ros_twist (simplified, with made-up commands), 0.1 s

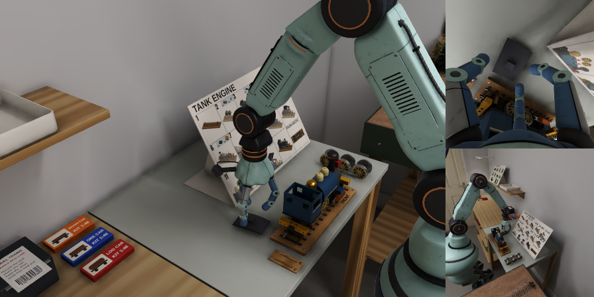R 360 -133 48, -1 1 -100, -21 -98 -1, 62, tips 0 -64 147, 23 13 147, -23 13 147. Base. Camera 191 708 744, 24 -82 -52, -96 -26 -3

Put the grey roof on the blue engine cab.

twist: {linear: {x: 0.000, y: 0.000, z: -0.046}, angular: {x: 0.00, y: 0.00, z: -0.05}}
gripper: {position: 0.062}
thumb: {thumb_x: 0.000, thumb_y: -0.012, thumb_z: 0.000}
index: {index_x: 0.000, index_y: 0.000, index_z: 0.000}
middle: {middle_x: 0.000, middle_y: 0.000, middle_z: 0.000}
cmd_vel: {linear: {x: 0.000, y: 0.000}, angular: {z: 0.00}}
